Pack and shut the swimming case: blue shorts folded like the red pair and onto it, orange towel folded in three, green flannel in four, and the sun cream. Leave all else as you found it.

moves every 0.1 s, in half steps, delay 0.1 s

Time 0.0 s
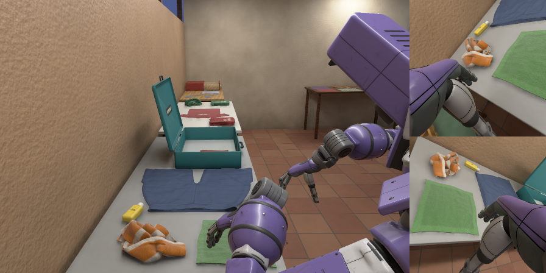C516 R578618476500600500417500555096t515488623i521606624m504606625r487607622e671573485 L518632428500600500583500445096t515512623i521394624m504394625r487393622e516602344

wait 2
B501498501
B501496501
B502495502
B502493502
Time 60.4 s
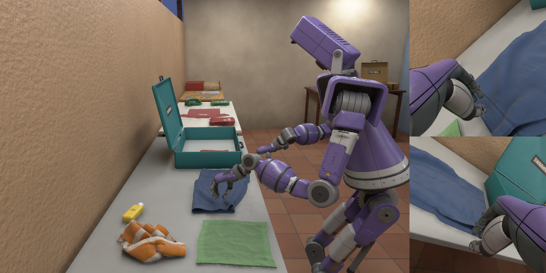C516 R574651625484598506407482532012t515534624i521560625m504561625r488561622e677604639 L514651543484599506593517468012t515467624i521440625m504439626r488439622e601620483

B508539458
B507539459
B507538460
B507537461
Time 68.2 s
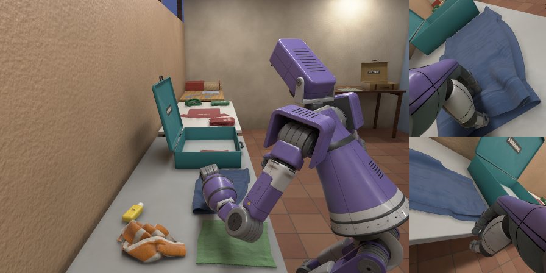C516 R580651605487598512426482565012t515534624i521560625m504561625r488561622e679618585 L508665547500600500497500400044t515484625i521426625m504425625r488424622e529632455

Lt501489499i500505500r500506499
Lt502475495i500512498m500506499
Lt503465489i500519496m500509498r500504500
Lt503471490i499518496m500510498r500504500
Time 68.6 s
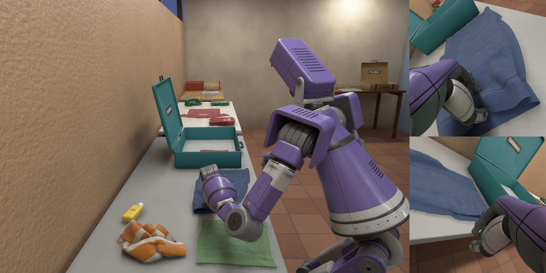C516 R580651605487598512426483565012t515534624i521560625m504561625r488561622e679618585 L508665547500600500497500400023t516468622i521432624m504428624r488430621e529632455

Lt501487496i499512497m500508499r500505500
Lt500497500i500507499r500506500
Lt500501501i500505499m500503500r500506500
L499504497t500502501i500505499r500505500
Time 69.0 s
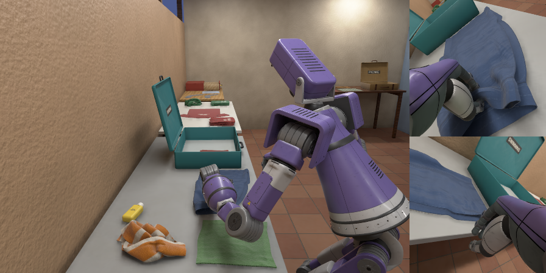C516 R580651605487598512426482565012t515534624i521560625m504561625r488561622e679618585 L508665547500600500497500400006t517458620i521438624m504435624r487435621e529632455

Lt499502501i500504499m500502500r500504500
Lt500498500i500505499m500502500
Lt501486495i500511497m500505499
Lt503474487i499518493m501509497r500502500
Lt504470483i499521491m501511496r500503500
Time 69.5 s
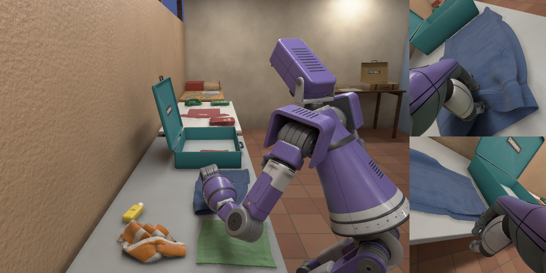C516 R580651605487598512426482565012t515534624i521560625m504561625r488561622e679618585 L508665547500600500497500400006t516460621i521440624m504437624r487439622e529632455

Lt504470482i499522490m501510496
Lt504470482i499523490m500510496r500503500
Lt504469482i498524490m500511497
Lr500503500
Lt504468481i498525489m500511496
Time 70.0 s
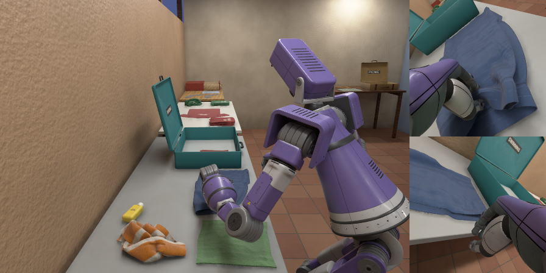C516 R580651605487598512426482565012t515534624i521560625m504561625r488561622e679618585 L508665547500600500497500400003t517458621i521440624m504440624r487441622e529632455

Lt503467480i497525489m500512495r500503499
Lt503466480r500503499
Li497526488
hold
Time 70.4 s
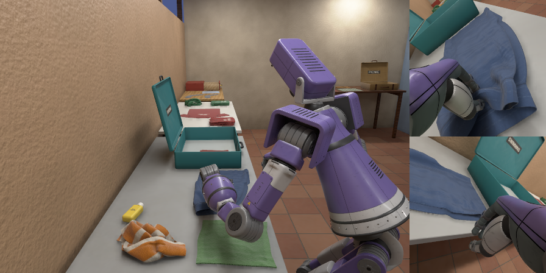C516 R580651605487598512426482565012t515534624i521560625m504561625r488561622e679618585 L508665547500600500497500400002t516458621i520440625m503442624r487444622e529632455

Lt505465479i499527488m501512495r500502500
hold
Lr500503500
Li497527487
Lt503466481i498526488
Lt502473486i498522491m501509496
Lt501477490i498519493m501508497
L499504497496498500500t501483493i500515495m501506498r501500499
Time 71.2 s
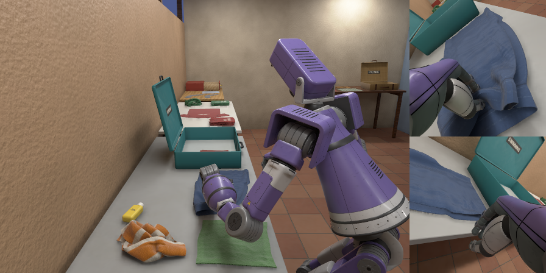C516 R580651605487598512426482565012t515534624i521560625m504561625r488561622e679618585 L508665547500600500497500400002t517459622i521441626m503442624r487445623e529632455

Lt499497499i500506498m500501500r501496499
L498504499496500500500t498508501i500498499m500496500r500492499
L501504498496500500500t498507501i499499499m500498500r500495500
L501504498496500500500t498511501i500494499m500493500r500493500
